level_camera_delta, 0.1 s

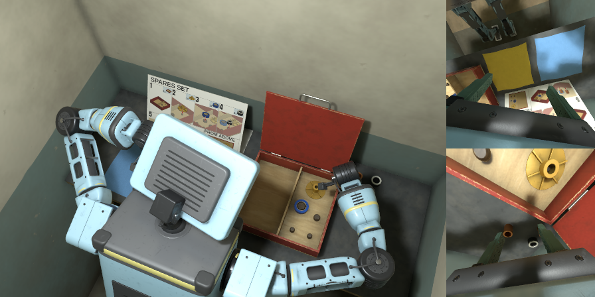R 341 1482 590, 23 97 10, -36 -2 93, 69. L -305 1277 617, 1 100 0, -63 0 78, 110. Base. Camera 1591, -7 88 47, 100 8 0

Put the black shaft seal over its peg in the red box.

R547504528501486497500 L500500500500500500500
